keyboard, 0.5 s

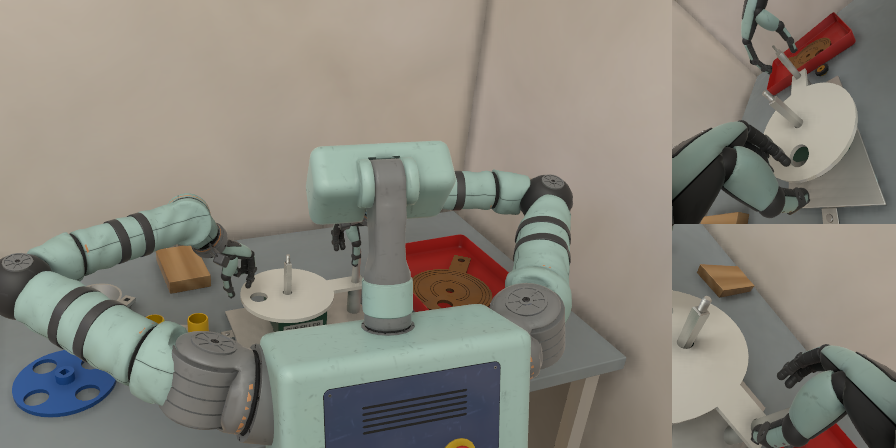R 53 662 1174, -1 100 1, -45 -1 89, 52, tips 13 6 105, 20 71 105, 5 71 105. L -147 695 1083, 4 100 -1, -61 2 -79, 18, tips 13 -18 104, 13 -61 106, 6 -38 58. Base. Camera 812, 2 45 89, 100 -5 0

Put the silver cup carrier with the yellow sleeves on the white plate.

R> d81 r14 w3 q12 x1 thumb 0 1 0 L> a53 r1 s28 k3 q17 l8 z4 thumb 0 2 0 index 0 -2 0 middle 0 1 1
